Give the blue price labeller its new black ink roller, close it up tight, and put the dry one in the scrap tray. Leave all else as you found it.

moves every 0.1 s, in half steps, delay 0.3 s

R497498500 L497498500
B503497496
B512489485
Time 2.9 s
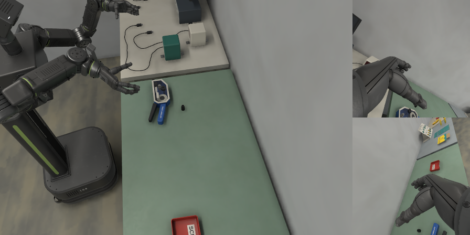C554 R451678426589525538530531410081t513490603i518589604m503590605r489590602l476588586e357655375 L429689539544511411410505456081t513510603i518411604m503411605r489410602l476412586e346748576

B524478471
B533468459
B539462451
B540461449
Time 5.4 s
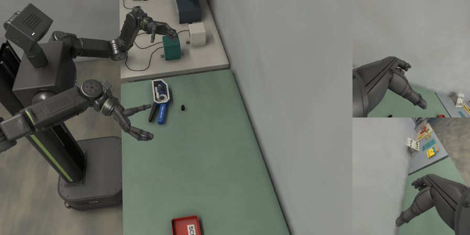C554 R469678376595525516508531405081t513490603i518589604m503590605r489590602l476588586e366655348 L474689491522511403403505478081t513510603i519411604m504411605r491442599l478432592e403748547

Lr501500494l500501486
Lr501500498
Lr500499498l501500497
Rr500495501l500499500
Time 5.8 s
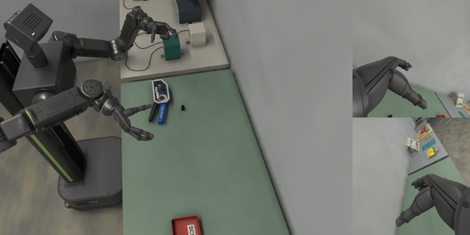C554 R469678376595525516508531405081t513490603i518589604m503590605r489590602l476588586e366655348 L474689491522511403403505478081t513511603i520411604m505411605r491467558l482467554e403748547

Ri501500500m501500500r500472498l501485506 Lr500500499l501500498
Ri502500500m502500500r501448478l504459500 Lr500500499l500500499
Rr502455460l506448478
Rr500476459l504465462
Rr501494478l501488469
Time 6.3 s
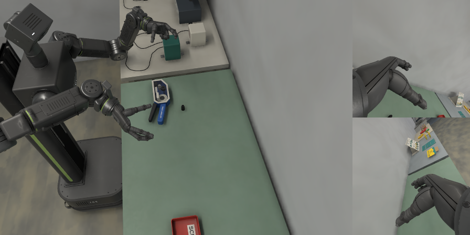C554 R469678376595525516508531405081t513490603i518589604m504590605r490570602l477578590e366655348 L474689491522511403403505478081t513511603i520411604m506411605r492466556l483468550e403748547

Rr500499491l500500485
Rr501500496l500500494
R497502508497494500500t500505501i500492501m500495500l501500496 L497502500502506496500t500495501i500508501m500505500
R494512521493480498500t500510501i500487501m500489500 L496512498508516488500t500490501i500513501m500511500
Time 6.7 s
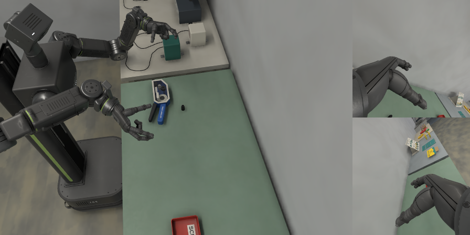C554 R469678376595525516508531405081t513489603i520589604m505590605r491533559l482533555e366655348 L474689491522511403403505478081t513511603i520411604m506411605r492466555l482467550e403748547

R493522538486460496500t500511501i500487500m500488500 L493526495517530477500t500489501i500513500m500512500
R491534557478440493500t500513500i500489500m500488500 L489540493525544465500t500487500i500511500m500512500
R490544572472426492500t500512500i500488500m500488500e489576447 L489552491532554457500t500488500i500512500m500512500
R491552582468416490500t500512500i500488500m500488500e491580450 L489562491534562450500t500488500i500505500m500512500
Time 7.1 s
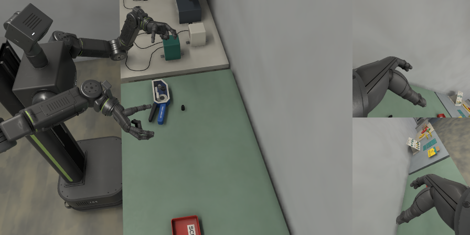C554 R468680378595525521513529405071t513497604i520578605m505582605r492534556l482533550e365657346 L474690491518513402402508483070t513503604i520422605m505418605r492466555l482467550e402748547

R492558589465410490500t500512500i500488500m500488500e496572459 L488566489538566446500t500495500i500505500m500505500
R491562594464408489500t500511500i500495500m500488500e505560469 L487568488539570443500t500496500i500503500m500505500e524468498
R491566597462408490500t500509500i500495500m500495500e520542480 L485568486539570443500t500501500i500501500m500501500e529448512
R491570597459408493500t500503500m500496500e538528489 L485570489539570443500t500495499i500502499m500504499e531434518
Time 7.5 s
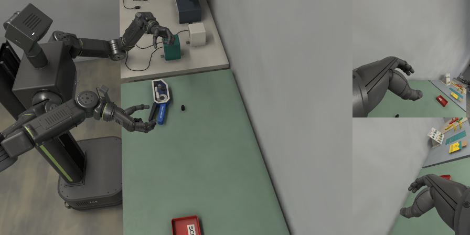C554 R467688392578528557556512418037t513513605i520562605m505565605r492534556l482533550e364669338 L472700489491531406408533520042t513488605i520433605m505434605r492466555l482467550e403748547

R491574597458408494500i500499500e554510499 L487572490539570443500t500499500i500501500m500501500e534424515
R493576593457410492500t500507498i500496499m500494498r500500499l500500499e568482515 L485574489539570443500t500496500i500502500m500502500e535402523
R494578589458410494500t500502500i500499500m500499500r499500500l499500500 L487576488540570445500t501489499i500506500m500505499r500500498l500499498e534374531
R496580588456410495500l500500501 L487580490540570445500t500499500i501500500m500499500r500500501l500499500e532350528
